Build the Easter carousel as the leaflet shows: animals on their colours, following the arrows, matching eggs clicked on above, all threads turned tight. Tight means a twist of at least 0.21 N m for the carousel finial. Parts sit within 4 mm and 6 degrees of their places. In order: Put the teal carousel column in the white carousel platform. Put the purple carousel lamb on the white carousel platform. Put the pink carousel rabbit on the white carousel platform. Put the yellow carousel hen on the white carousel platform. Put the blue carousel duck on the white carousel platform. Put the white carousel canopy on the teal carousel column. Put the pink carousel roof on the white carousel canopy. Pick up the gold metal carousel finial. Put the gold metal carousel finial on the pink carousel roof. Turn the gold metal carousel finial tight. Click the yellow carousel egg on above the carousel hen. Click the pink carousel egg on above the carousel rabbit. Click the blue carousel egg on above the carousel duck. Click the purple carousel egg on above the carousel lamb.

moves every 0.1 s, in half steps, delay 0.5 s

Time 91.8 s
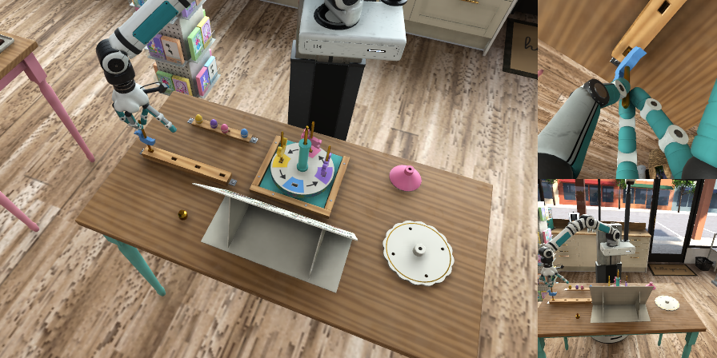C556 R400721453500600500439500421005t500491648i612464629m506507649r493510648l388464629e483615494

Ri494502504l506502504
Ri494502504l506502504
R503496501i493502504l507502504
Ri493502504r506491494l507502504
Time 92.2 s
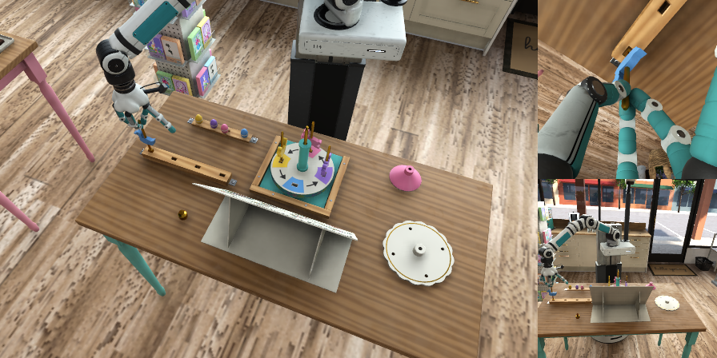C556 R400722453500600500439500421003t500492646i608465633m505507646r493509646l393465634e483615494

Ri493502504m493493494l506502504
Ri494502503l505502503
R503496503i495501503
Ri496501502l501500500
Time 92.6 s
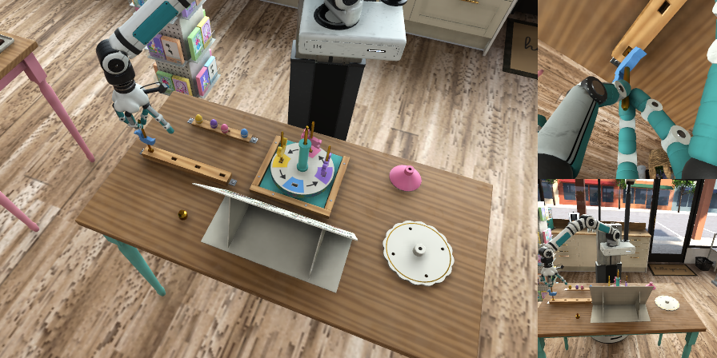C556 R400722453500600500439500421003t500492646i601468638m505507646r493509646l401468640e483615494

R503484501l501500500
R503462501
R514444497500496500500l502501501
R537438492502488499500
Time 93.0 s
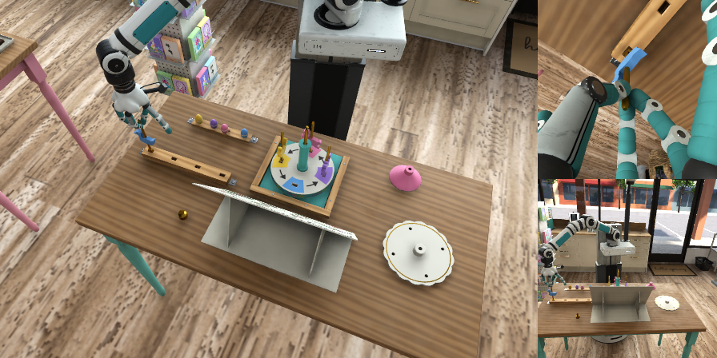C556 R400721453500600500439500421003t500492646i593470643m505507646r493509646l408470644e483615494

R570444481502472499500
R600458471500450500500
R619472466500432500500
R626480466500418500500
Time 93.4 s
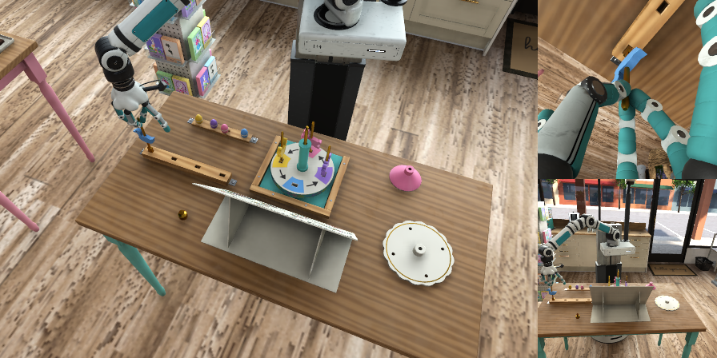C556 R400718453500600500439500421003t500492646i589471645m505507646r493509646l410471645e484613494

R622486468500408500500
R614490468499404498500
R610492469501402497500
R604492471502402499500
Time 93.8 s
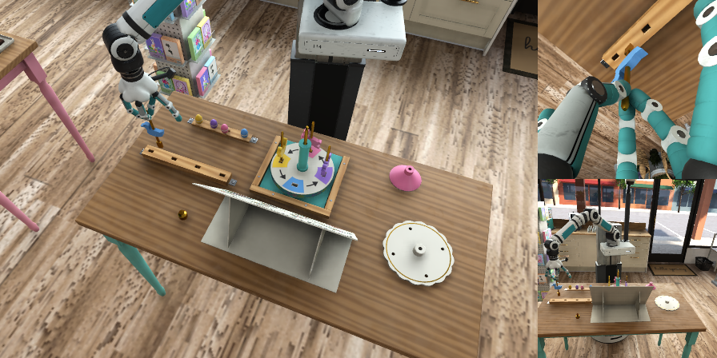C556 R413707448500600500458500409003t500492646i589471645m505507646r493509646l411471645e493600494

R602494472500404500500
R601496475500404500500
R601496473500402500500
R601496473499402498500
